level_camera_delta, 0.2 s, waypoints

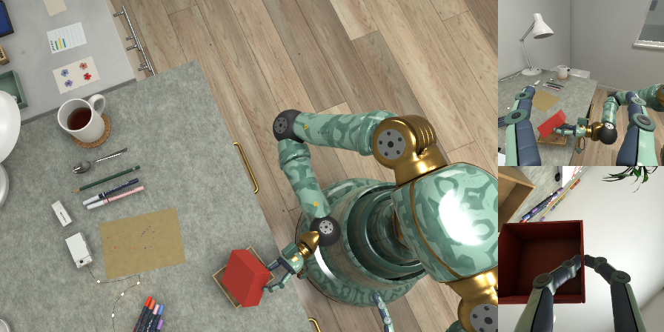R 29 942 -27, -76 -7 -65, 54 -62 -57, 0, tips 0 -2 96, 0 5 96. L 157 707 -72, -65 7 76, 76 0 65, 83, tips 0 50 96, 0 -49 97. Camera 1047, 0 97 23, 100 0 0

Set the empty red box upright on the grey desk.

R495492501500501494500t500520485i500472478 L500500500500500500500
